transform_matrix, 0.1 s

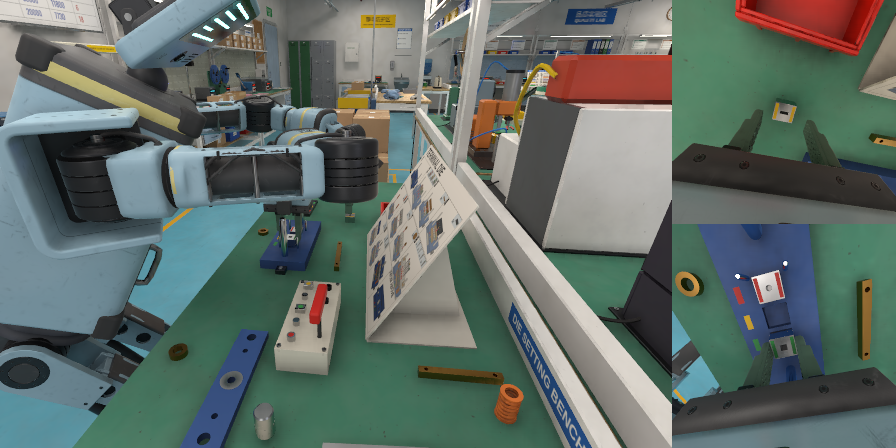R 381 -24 51, 1 1 -100, 87 -50 0, 32. L 607 105 51, 0 -1 -100, -47 -88 1, 58. Base. Camera 178 -802 449, 35 84 -42, 92 -39 0
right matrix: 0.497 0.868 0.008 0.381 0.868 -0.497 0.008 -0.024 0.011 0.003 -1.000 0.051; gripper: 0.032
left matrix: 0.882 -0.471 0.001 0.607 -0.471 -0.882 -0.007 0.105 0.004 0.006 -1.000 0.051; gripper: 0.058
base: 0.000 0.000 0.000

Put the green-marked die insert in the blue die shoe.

right matrix: 0.497 0.867 0.007 0.381 0.867 -0.497 0.009 -0.024 0.012 0.002 -1.000 0.045; gripper: 0.020
left matrix: 0.882 -0.471 0.001 0.607 -0.471 -0.882 -0.007 0.105 0.005 0.005 -1.000 0.052
